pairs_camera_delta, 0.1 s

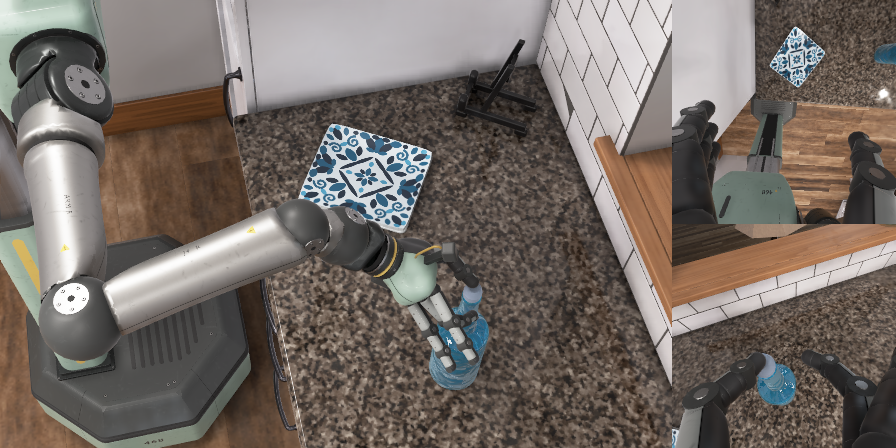R 187 103 1433, 78 38 49, -9 86 -51, 35, tips 0 -28 145, 23 103 129, 0 25 147, -23 101 131. L -14 -419 1436, 0 51 86, 22 84 -50, 126, tips 0 76 145, 23 -74 147, 0 -74 147, -23 -74 147. Camera 1598, 0 -51 -86

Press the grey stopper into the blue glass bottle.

R: position x=-20 y=-10 z=-14 rotation rx=-0.6 ry=-0.1 rz=+0.0 grip=-1 thumb thumb_x=+0 thumb_y=+1 thumb_z=+1 index index_x=+0 index_y=+0 index_z=+0 middle middle_x=+0 middle_y=+0 middle_z=+0 ring ring_x=+0 ring_y=+3 ring_z=-3 | L: position x=-1 y=-1 z=-1
